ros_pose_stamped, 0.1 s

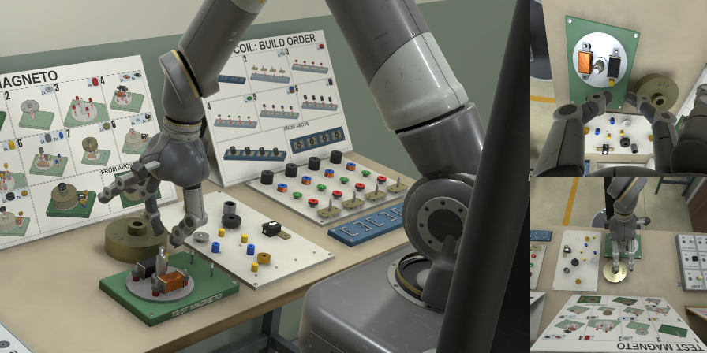R 583 7 86, 7 1 -100, 99 12 7, 18, tips 0 -22 176, 30 124 157, 0 20 179, -30 125 157. Camera -413 871 778, 62 -68 -40, -70 -71 11
pose: {position: {x: 0.5831, y: 0.0075, z: 0.0859}, orientation: {x: 0.664, y: 0.747, z: 0.027, w: 0.024}}
gripper: {position: 0.0182}
thumb: {thumb_x: 0.0000, thumb_y: -0.0218, thumb_z: 0.1763}
index: {index_x: 0.0303, index_y: 0.1244, index_z: 0.1570}
middle: {middle_x: 0.0000, middle_y: 0.0197, middle_z: 0.1785}
ring: {ring_x: -0.0303, ring_y: 0.1250, ring_z: 0.1565}

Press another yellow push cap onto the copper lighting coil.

pose: {position: {x: 0.5570, y: -0.0366, z: 0.0825}, orientation: {x: 0.626, y: 0.779, z: 0.028, w: 0.023}}
gripper: {position: 0.0178}
thumb: {thumb_x: 0.0000, thumb_y: -0.0212, thumb_z: 0.1758}
index: {index_x: 0.0303, index_y: 0.1248, index_z: 0.1570}
middle: {middle_x: 0.0000, middle_y: 0.0198, middle_z: 0.1785}
ring: {ring_x: -0.0303, ring_y: 0.1244, ring_z: 0.1568}
